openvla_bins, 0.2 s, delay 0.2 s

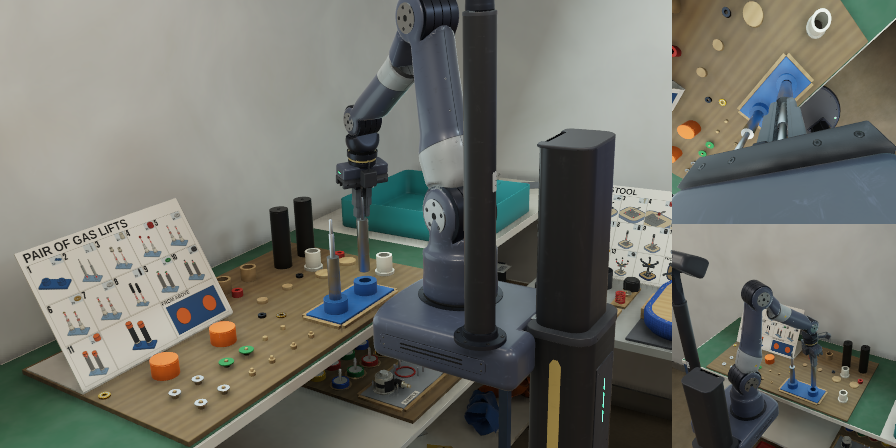R 60 -29 1814, 0 90 43, 91 -18 37, 12. Base. Camera 1589, -6 -95 -31

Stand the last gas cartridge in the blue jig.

129 135 130 127 129 127 0 128 128 128
